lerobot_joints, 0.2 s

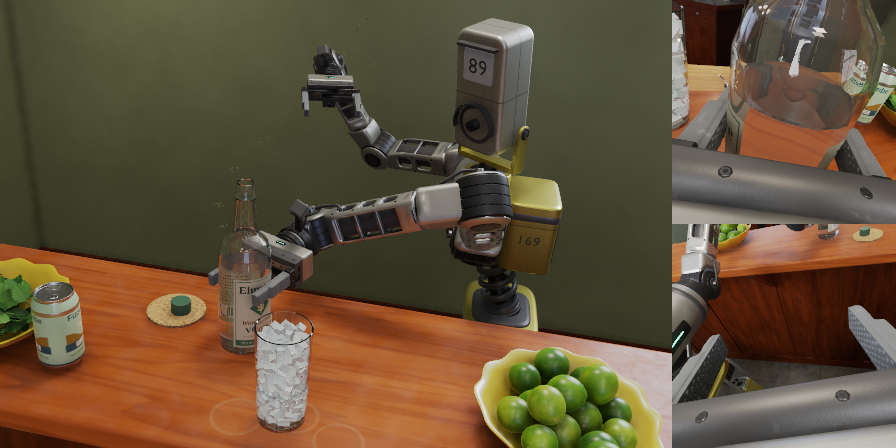R joints 77 23 -20 83 -58 98 -31, 413 -77 1325, -28 91 -31, 96 29 0, 110. L joints 3 129 -16 114 33 -76 -66, 409 617 1249, 39 91 -10, 92 -39 1, 78. Torso joints 441. Camera 107 1495 1816, 16 -88 -44, -98 -20 6
{"right_j1.pos": 76.8, "right_j2.pos": 23.4, "right_j3.pos": -19.9, "right_j4.pos": 83.0, "right_j5.pos": -57.6, "right_j6.pos": 98.5, "right_j7.pos": -30.8, "right_grip.pos": 100, "left_j1.pos": 2.7, "left_j2.pos": 128.6, "left_j3.pos": -15.8, "left_j4.pos": 114.2, "left_j5.pos": 32.9, "left_j6.pos": -76.1, "left_j7.pos": -66.1, "left_grip.pos": 71, "t1.pos": 441.4}

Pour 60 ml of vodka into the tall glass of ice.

{"right_j1.pos": 76.7, "right_j2.pos": 23.5, "right_j3.pos": -19.9, "right_j4.pos": 83.1, "right_j5.pos": -57.5, "right_j6.pos": 98.5, "right_j7.pos": -30.7, "right_grip.pos": 100, "left_j1.pos": 2.8, "left_j2.pos": 128.7, "left_j3.pos": -15.8, "left_j4.pos": 114.5, "left_j5.pos": 33.1, "left_j6.pos": -76.2, "left_j7.pos": -66.2, "left_grip.pos": 62, "t1.pos": 441.5}
